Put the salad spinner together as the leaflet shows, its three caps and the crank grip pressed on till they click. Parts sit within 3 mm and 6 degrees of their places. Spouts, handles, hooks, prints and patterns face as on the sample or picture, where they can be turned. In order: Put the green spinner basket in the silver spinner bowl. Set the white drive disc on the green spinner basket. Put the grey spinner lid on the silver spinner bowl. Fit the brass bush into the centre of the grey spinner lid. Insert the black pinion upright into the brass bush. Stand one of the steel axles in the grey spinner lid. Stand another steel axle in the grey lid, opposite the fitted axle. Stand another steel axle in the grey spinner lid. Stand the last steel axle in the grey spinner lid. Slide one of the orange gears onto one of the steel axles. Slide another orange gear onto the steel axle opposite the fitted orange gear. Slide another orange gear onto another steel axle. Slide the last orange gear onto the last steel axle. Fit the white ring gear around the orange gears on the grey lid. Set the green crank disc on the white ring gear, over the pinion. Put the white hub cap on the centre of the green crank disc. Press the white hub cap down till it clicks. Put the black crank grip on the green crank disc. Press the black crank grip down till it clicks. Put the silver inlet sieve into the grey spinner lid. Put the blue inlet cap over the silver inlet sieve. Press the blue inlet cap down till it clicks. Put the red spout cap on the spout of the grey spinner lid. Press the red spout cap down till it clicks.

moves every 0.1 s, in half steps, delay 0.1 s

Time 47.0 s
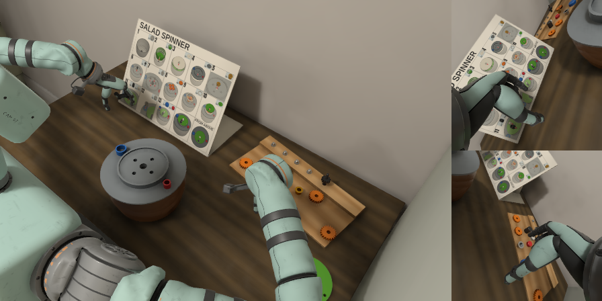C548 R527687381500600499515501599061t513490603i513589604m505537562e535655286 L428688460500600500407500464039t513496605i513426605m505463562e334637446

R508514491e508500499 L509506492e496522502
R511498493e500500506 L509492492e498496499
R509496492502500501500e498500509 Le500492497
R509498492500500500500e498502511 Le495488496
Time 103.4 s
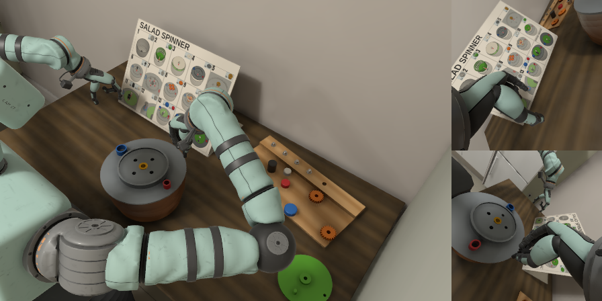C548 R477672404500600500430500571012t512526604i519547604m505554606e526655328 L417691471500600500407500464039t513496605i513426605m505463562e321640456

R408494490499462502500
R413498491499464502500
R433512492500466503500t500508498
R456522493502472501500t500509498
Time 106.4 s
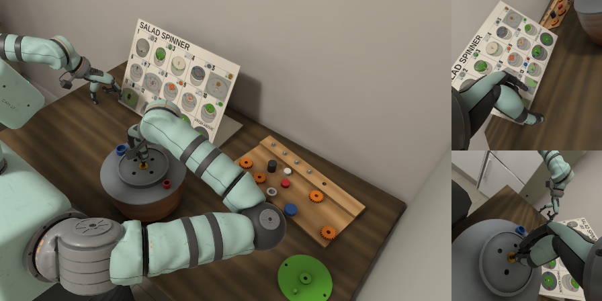C548 R454678402495600498440498580014t512524604i519548604m505553605e523657339 L416691471500600500407500464039t513496605i513426605m505463562e321640456

R498508499
R500508497
R500508497
R500508497
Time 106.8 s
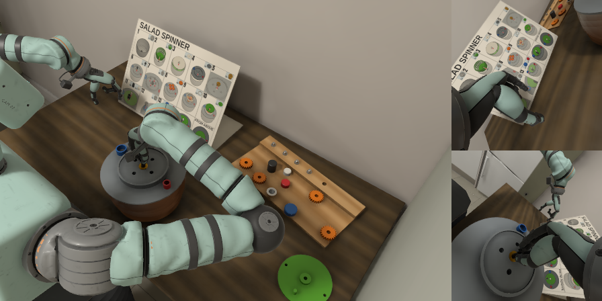C548 R454680402495600498441499581014t512524604i519548604m505553605e523659339 L416691471500600500407500464039t513496605i513426605m505463562e321640456

R498508499
R498510499t500506499m500495498
R501494498t500507498
hold
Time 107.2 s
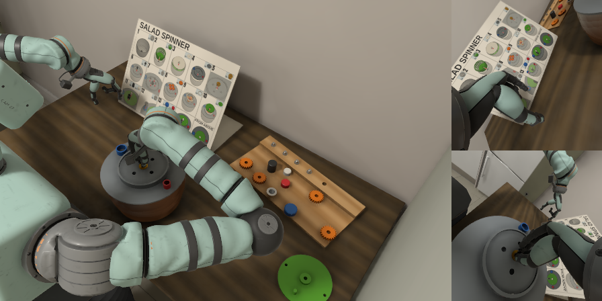C548 R453682402495600498441499580014t513524605i519548604m505553605e523661339 L416691470500600500407500464039t513496605i513426605m505463562e321640456

Rm500494498
Ri500499500
hold
hold
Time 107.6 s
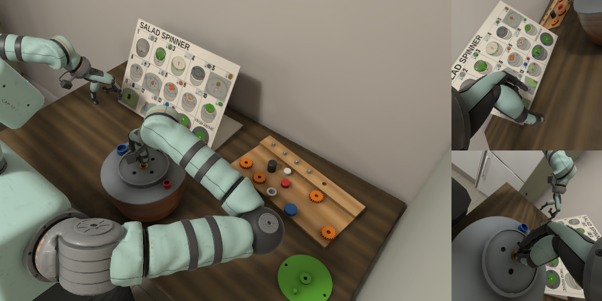C548 R454681402495600498441499580014t513525604i519549604m505553605e523660339 L416691471500600500407500464039t513496605i513426605m505463562e321640456

R500484497t499504499i500501500m500495498
R500476497t499505499
R498482499
hold
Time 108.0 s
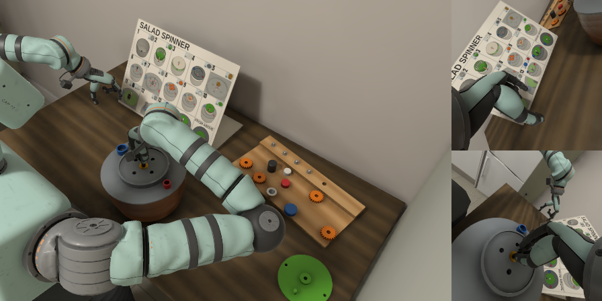C548 R454679402495600498441498581014t513524604i519549604m506553605e523658339 L416691471500600500407500464039t513496605i513426605m505463562e321640456

hold
hold
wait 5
R500496497500492500500
R500496497502478501500
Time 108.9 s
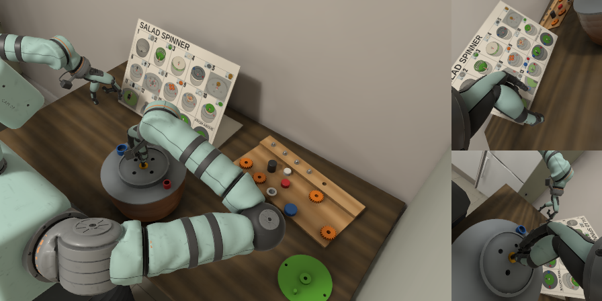C548 R454678402495600498441499580014t513524604i519549604m506553605e523658339 L416691471500600500407500464039t513496605i513426605m505463562e321640456

R500496497502468501500
R501496498502464501500
R501494498502464501500
R500494497502464501500t500506499
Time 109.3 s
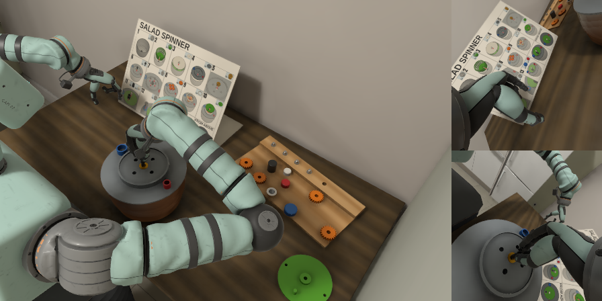C548 R454678402495600498425497566014t513524604i519549604m506553605e522660340 L416691471500600500407500464039t513496605i513426605m505463562e321640456

R500496497502466501500t500505499
R500500497502470501500t500506499
R500502497500478500500t500505499
R500504497
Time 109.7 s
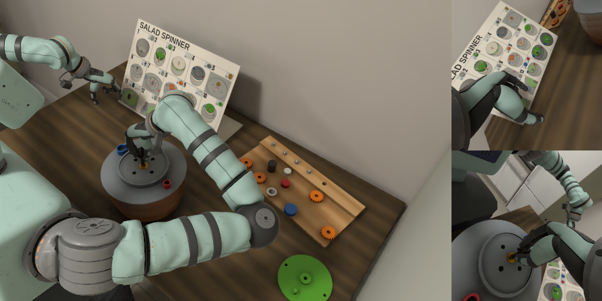C548 R454678402494600497410496544014t513524605i519549604m506553605e521662343 L416691471500600500407500464039t513496605i513426605m505463562e321640456

R500506497
R500508497
R500510497e496518499
R500508497
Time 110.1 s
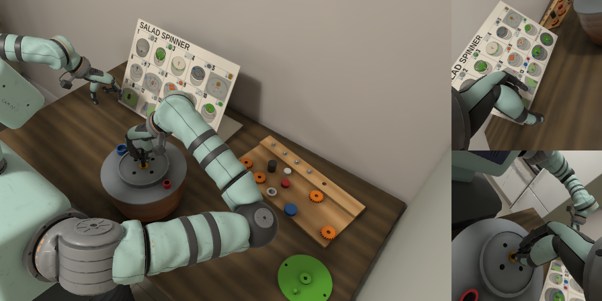C548 R454679402495600497409496540014t513524605i519549604m506553605e521663344 L416691471500600500407500464039t513496605i513426605m505463562e321640456

R500508497
R500508497
R500510497
R498510499
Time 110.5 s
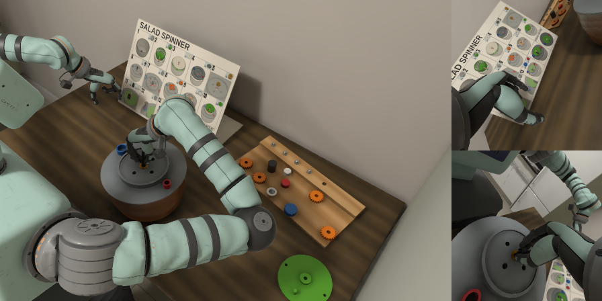C548 R454682402494600497409496540014t513524605i519549604m506553605e520665343 L416691471500600500407500464039t513496605i513426605m505463562e321640456

R500508500
R501494498
hold
R500494497
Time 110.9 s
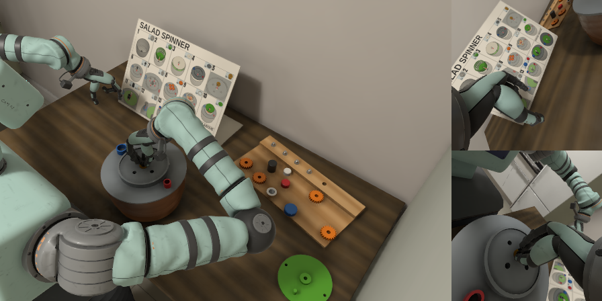C548 R454683402494600497409496540014t514524605i519549604m506553605e520666343 L416691471500600500407500464039t513496605i513426605m505463562e321640456

hold
hold
hold
R500486497
R500476497
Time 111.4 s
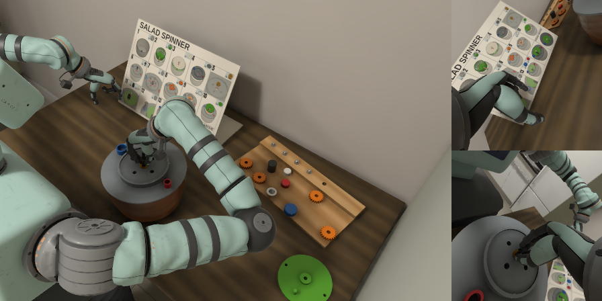C548 R454682402494600497409496540014t514524605i519549604m506553605e520666343 L416691471500600500407500464039t513496605i513426605m505463562e321640456

R500482497
hold
hold
hold
hold
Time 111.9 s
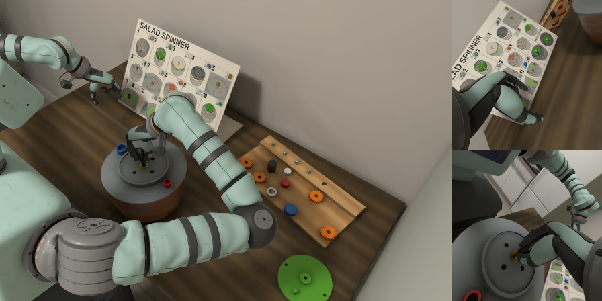C548 R454680402495600497409496540014t514524605i519549604m506553605e521663343 L416691471500600500407500464039t513496605i513426605m505463562e321640456

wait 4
R498494499498508499500
R498490499496522499500
R500488500494530498500
R500486500493532496500
